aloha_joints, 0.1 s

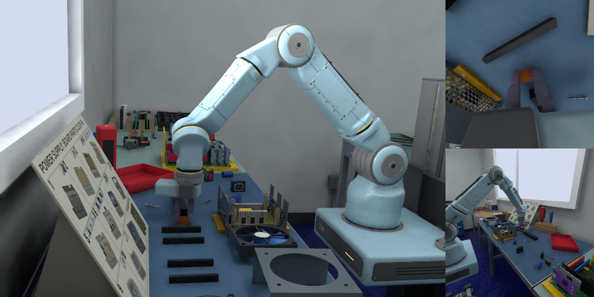R joints -3 40 6 100 -18 47 -75, 584 69 19, 0 0 -100, 96 -26 0, 18. Torso joints 458. Base. Camera 693 1067 411, -18 -96 -21, -98 17 6
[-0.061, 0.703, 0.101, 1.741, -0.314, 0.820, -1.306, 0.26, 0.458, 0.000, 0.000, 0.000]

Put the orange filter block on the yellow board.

[-0.058, 0.688, 0.102, 1.750, -0.315, 0.828, -1.309, 0.00, 0.458, 0.000, 0.000, 0.000]
